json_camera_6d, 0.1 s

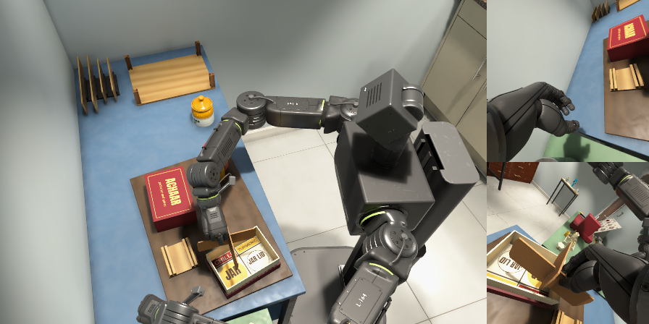R -64 217 1100, 2 67 75, 30 71 -64, 0, tips 13 33 105, 20 45 106, 5 45 105, -8 35 48, -18 35 43. L -203 369 947, 4 54 84, 88 37 -28, 17, tips 13 -24 105, 20 -54 105, 5 -54 105, -8 -33 55, -18 -33 50. Base. Camera 1163, 0 -61 -79
{"right": {"position": [-0.064, 0.217, 1.100], "rotation": [0.955, -0.232, 0.187, 0.297, 0.710, -0.639], "gripper": 0.000, "thumb": [0.013, 0.033, 0.105], "index": [0.020, 0.045, 0.106], "middle": [0.005, 0.045, 0.105], "ring": [-0.008, 0.035, 0.048], "little": [-0.018, 0.035, 0.043]}, "left": {"position": [-0.203, 0.369, 0.947], "rotation": [0.467, -0.752, 0.466, 0.883, 0.374, -0.282], "gripper": 0.017, "thumb": [0.013, -0.024, 0.105], "index": [0.020, -0.054, 0.105], "middle": [0.005, -0.054, 0.105], "ring": [-0.008, -0.033, 0.055], "little": [-0.018, -0.033, 0.050]}, "base": [0.000, 0.000, 0.000]}

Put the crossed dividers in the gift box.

{"right": {"position": [-0.035, 0.222, 1.106], "rotation": [0.862, -0.403, 0.307, 0.505, 0.635, -0.585], "gripper": 0.000, "thumb": [0.014, 0.042, 0.102], "index": [0.019, 0.040, 0.104], "middle": [0.005, 0.040, 0.103], "ring": [-0.008, 0.034, 0.049], "little": [-0.018, 0.035, 0.043]}, "left": {"position": [-0.203, 0.370, 0.947], "rotation": [0.467, -0.751, 0.466, 0.883, 0.374, -0.282], "gripper": 0.018, "thumb": [0.013, -0.024, 0.105], "index": [0.020, -0.055, 0.105], "middle": [0.005, -0.054, 0.105], "ring": [-0.008, -0.033, 0.055], "little": [-0.017, -0.033, 0.050]}, "base": [0.000, 0.000, 0.000]}
